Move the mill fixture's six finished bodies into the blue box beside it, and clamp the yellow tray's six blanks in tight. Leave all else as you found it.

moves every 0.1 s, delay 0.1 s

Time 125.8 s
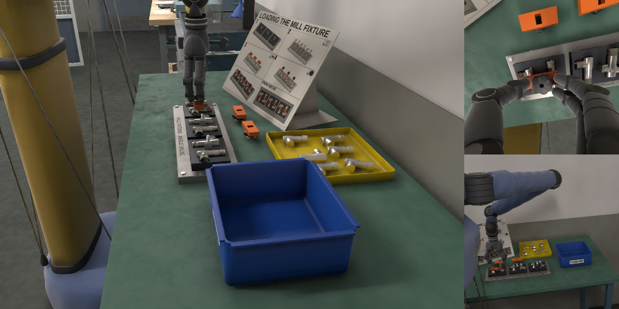C528 R474594515500600500480500402043t500467676i515532678m485532678e501463421

R499499501500548500500e495501495
R499499501500548500500
R499499501500548500500
R498499501499549500500
R499499501499549500500e496504497
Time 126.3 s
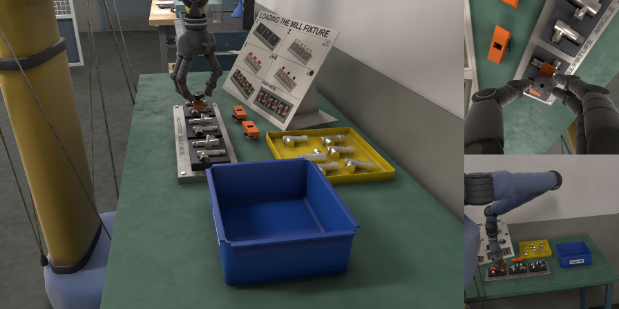C528 R474594516500600500411500454043t500467676i515532678m485532678e500465420

R499499502500548500500
R499499502500548500500e495501494
R499499501499548500500
R499498501499549500500
R499498501500549500500e493503494
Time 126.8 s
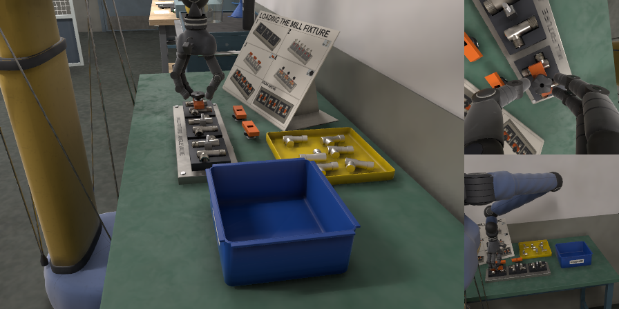C528 R474594515500600500408500540043t500467676i515532678m485532678e499467420

R498499501500548500500
R499499501500548500500
R499499501499548500500e496503495
R499499501499549500500
R499499502499549500500e497501494
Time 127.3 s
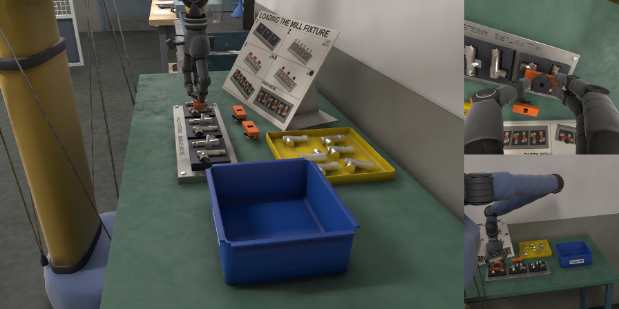C528 R474594515500600500473500596043t500467676i515532678m485532678e498469418

R499499501500549500500
R499499501500548500500
R498499501499548500500e496503495
R499498501499549500500
R500498501500547499500e495500496
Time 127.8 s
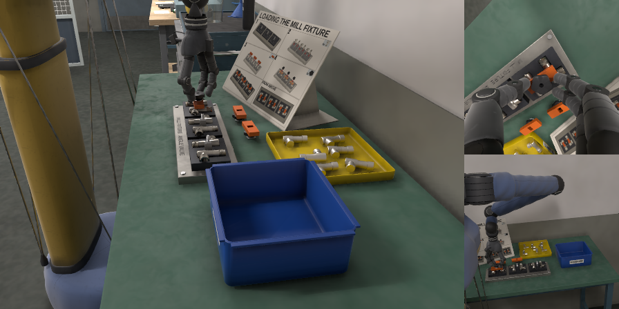C528 R474594515500600500558500581043t500467676i515532678m485532678e497471418

R499499501500542499500
R499499501500534500500t500506500i500494500m500493500
R499499501500524500500t500502500i500499500m500499500
R499499501500514500500t500508498i500494499m500494499
R499499502500506500500t500515495i500489497m500490497
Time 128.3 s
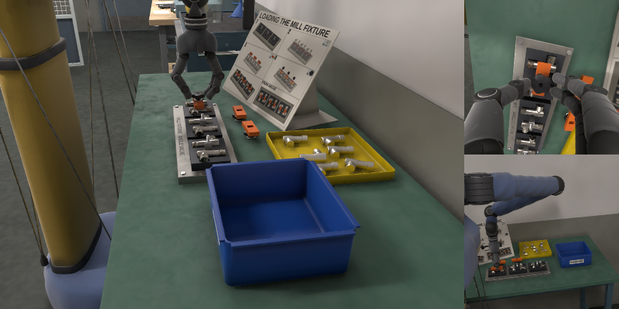C528 R474594515500600500597500526037t500469677i515529678m485529678e496472417

R499499502t500523491i500483494m500483494
Ri500487496
Rt500523492i500485496m500486496
R500498502500497500500t500522493i500486497m500487497
R500498502500489500500t500521493i500487496m500488497
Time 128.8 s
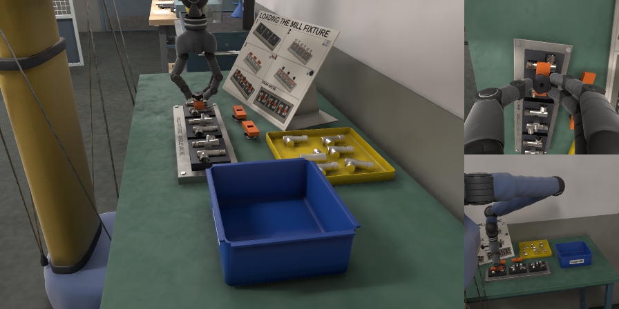C528 R474595515500600500598500520028t500472675i515524676m485523676e495472417

R500498502500478500500t500520493i500488496m500489497e499496499
R500498502500467500500
R500498502500459500500t500519493e500494497
R500498502500453500500
R500498502500450500500
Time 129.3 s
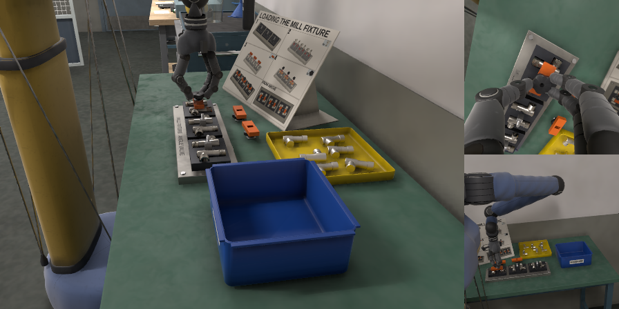C528 R474594515500600500580500560028t500473676i515524677m485523677e496471417

R499498502500450500500e499496497
R499498502500450500500
R499498502500450500500e500495498
R499498502500450500500
R499498502500450500500e499496496
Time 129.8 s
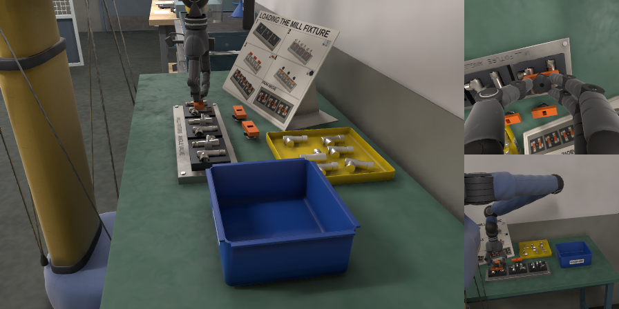C528 R474594515500600500503500600028t500473676i515524677m485523677e497469418

R499498502500451500500e499496497
R498498502500451500500e500495498
R498498501500451500500
R499498501500451500500e499495497
R499498501500450500500
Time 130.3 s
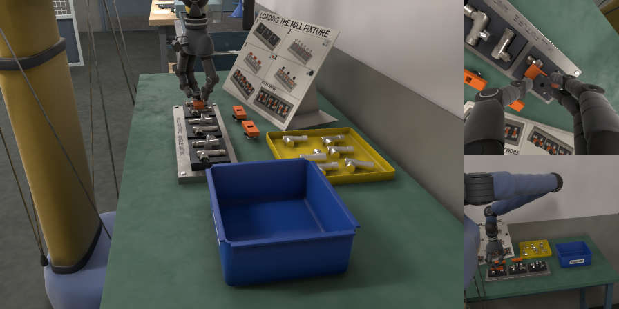C528 R474594516500600500423500564028t500473676i515524677m485523677e499468419

R498498501500450500500e499496498
R498498501500451500500e499496497
R499498501500451500500e499495497
R499498500500451500500
R499498500501451500500e497494497
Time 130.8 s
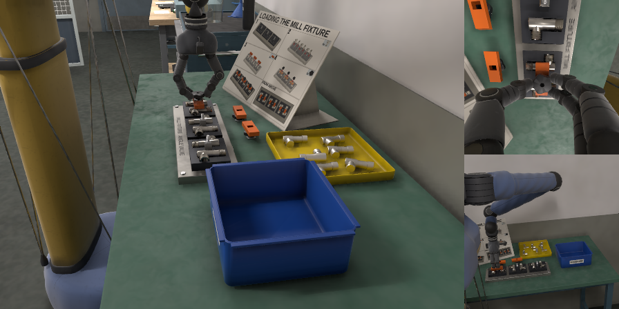C528 R474594516500600499402500479028t500473676i515524677m485523677e500466421

R499498500501451500500t500517494i500488496m500489496
R499498500500451499500
R499498500500451499500e499495497
R500498500500451500500
R500498500500451500500
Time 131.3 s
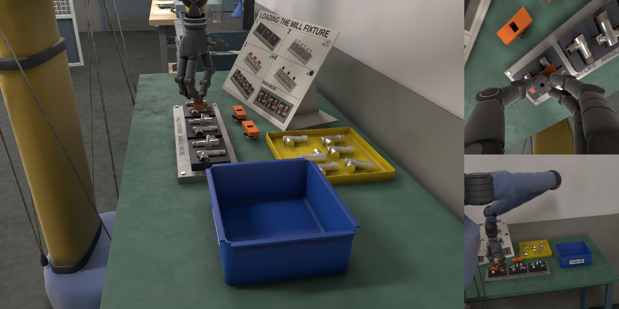C528 R474594516500600500456500410028t500473676i515524677m485523677e501464422

R500498500500451500500e498496495
R500498500500451500500e500493497
R500498501500451500500
R501498501501451500500e497494495
R501498501501451500500
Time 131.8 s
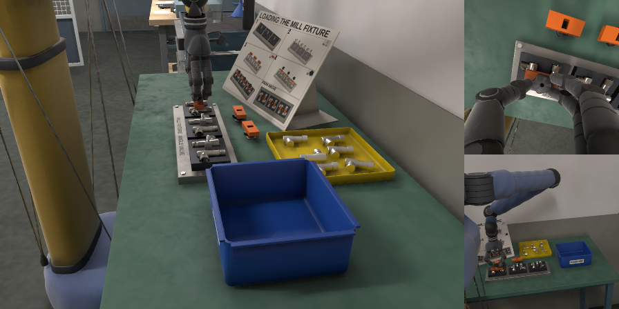C528 R474594516500600499543500410028t500473676i515524677m485523677e502462423

R501498501500454499500
R501498501500459499500t500516495i500489497m500491497e499495497
R501498502500468500500t500507498i500495499m500496499
R501498502500478500500t500499500i500501500m500501500
R500498502500492500500t500498500i500502500m500502500
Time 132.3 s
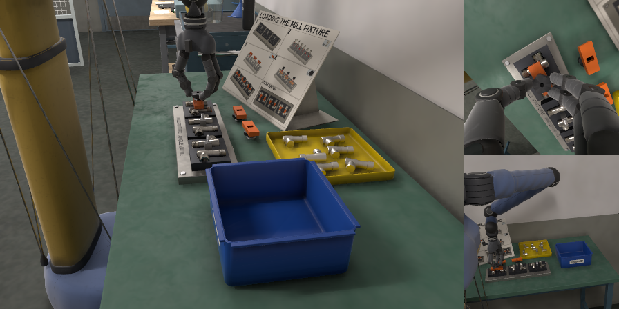C528 R474594515500600499594500465029t500472676i515524677m485523677e503460424

R500499502500504500500t500498500i500503500m500503500
R500499501500518500500t500497500i500504500m500504500
R499499501500530500500m500503500e495501494
R499499501500540500500
R499499501500545500500i500501500m500502500
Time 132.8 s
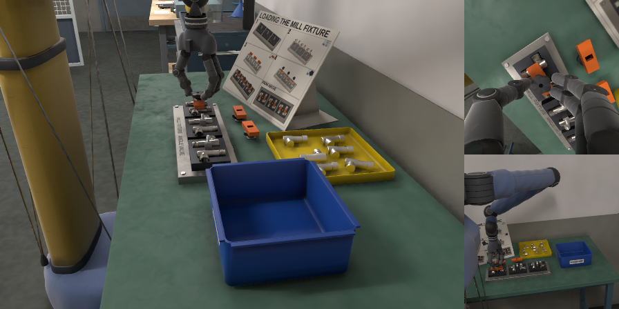C528 R474594515500600500587500451038t500467676i515529677m485528677e503460423

R499498501499548500500i500502500m500503500e495504494
R498499501499549500500m500503501e497501495
R499499502499549499500i500502501
R499499501499548499500t500499500
R499499501500548500500e493503491
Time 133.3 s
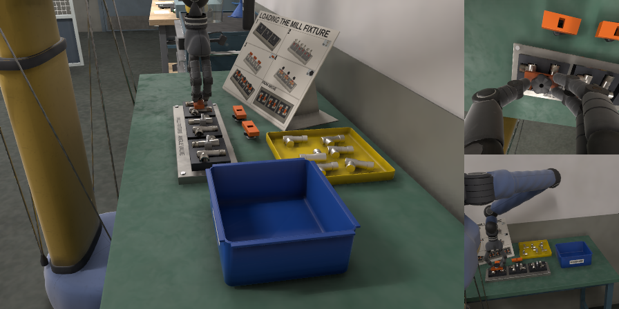C528 R474594515500600500519500402041t500467676i515531678m485531678e502462422

R499499501500549500500
R499499501500549500500
R499498501499548500500e495504494
R499498501499548500500
R499499502499548500500e497502496
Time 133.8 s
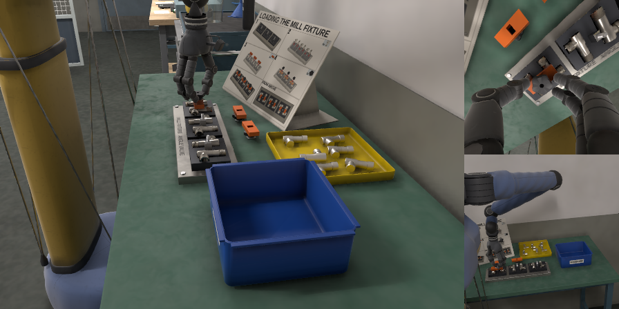C528 R474594515500600500436500423043t500466676i515532678m485532678e500464421

R499500501499549500500
R499499501499549499500e496503494
R499498501500548499500
R499498501500548500500e494501494
R498499501500549500500
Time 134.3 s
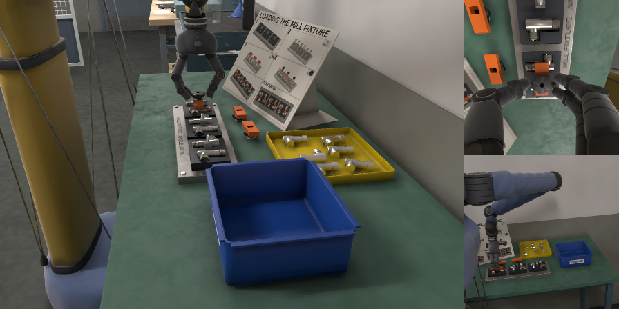C528 R474594516500600500400500502043t500466676i515532678m485532678e499466420

R499499502499548500500
R499499501499548500500e496503495
R499499501499549500500
R499499501500549500500e494502495
R499499501500548500500
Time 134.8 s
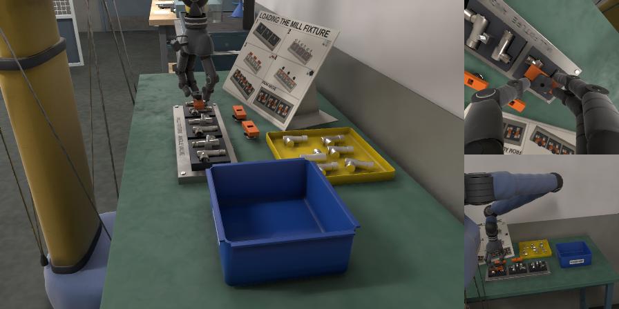C528 R474594515500600499439500579043t500466676i515532678m485532678e498468419

R499498501500548500500
R499499501500548500500e494502494
R499499501499549500500
R499499501499549500500
R498499502500548500500e494503494
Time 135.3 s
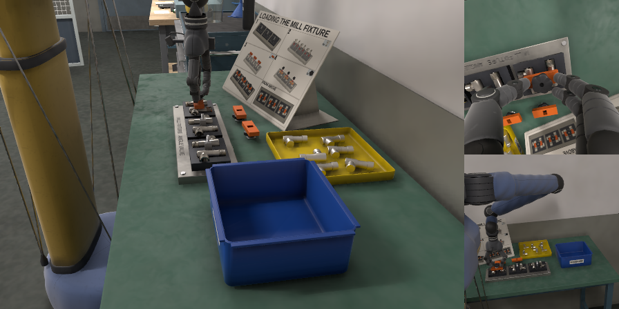C528 R474594515500600500523500597043t500466676i515532678m485532678e497469418

R498499501500548500500
R499498501500548500500
R499499501499543500500e496502495
R499499501499536500500t500505500i500495500m500495500
R499499502500526499500t500508500i500493500m500493500
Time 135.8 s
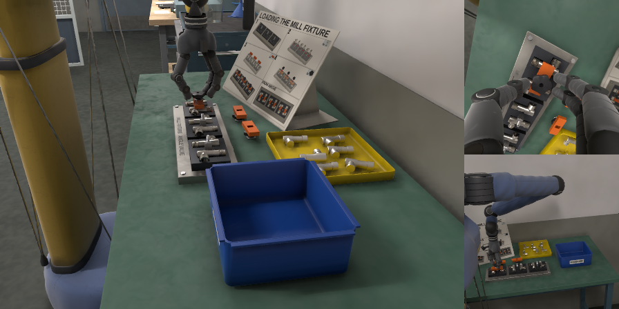C528 R474594515500600500589500546043t500466676i515532678m485532678e496471417

R499499501500517499500t500505499i500495499m500496499
R499499501500508500500t500511496i500492497m500492497
Rt500517494i500488496m500489496
Rt500517494m500489497
Rt500518494i500488497m500489497
